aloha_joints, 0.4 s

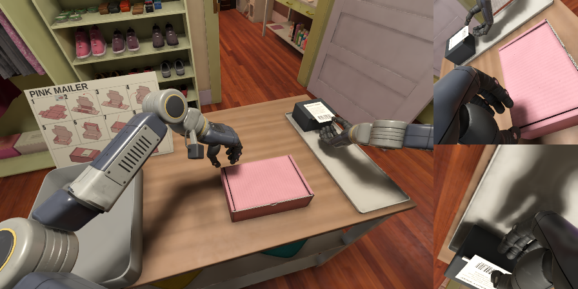R joints 56 94 -114 96 41 -39 -105, 627 -309 80, 99 -5 -11, -11 1 -99, 24, tips 15 27 125, 21 66 125, 4 66 125, -13 67 121, -28 69 109. L joints 47 87 -78 88 111 -73 -40, 488 123 150, -1 0 -100, -18 98 0, 26, tips 15 -27 124, 21 -67 125, 4 -67 125, -13 -68 121, -28 -70 109. Torso joints 510. Base. Camera 154 183 584, 68 -8 -73, -18 -98 -5
[0.821, 1.527, -1.354, 1.532, 1.932, -1.283, -0.704, 0.27, 0.015, -0.027, 0.124, 0.021, -0.067, 0.125, 0.004, -0.067, 0.125, -0.013, -0.068, 0.121, -0.028, -0.070, 0.109, 0.985, 1.639, -1.986, 1.675, 0.717, -0.676, -1.840, 0.25, 0.015, 0.027, 0.125, 0.021, 0.066, 0.125, 0.004, 0.066, 0.125, -0.013, 0.067, 0.121, -0.028, 0.069, 0.109, 0.510, 0.000, 0.000, 0.000]

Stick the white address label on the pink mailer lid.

[0.820, 1.528, -1.353, 1.532, 1.932, -1.283, -0.703, 0.27, 0.015, -0.026, 0.124, 0.021, -0.067, 0.125, 0.004, -0.067, 0.125, -0.013, -0.068, 0.121, -0.028, -0.070, 0.109, 0.923, 1.644, -1.989, 1.585, 0.782, -0.643, -1.887, 0.25, 0.015, 0.027, 0.125, 0.021, 0.066, 0.125, 0.004, 0.066, 0.126, -0.013, 0.067, 0.121, -0.028, 0.069, 0.109, 0.510, 0.000, 0.000, 0.000]
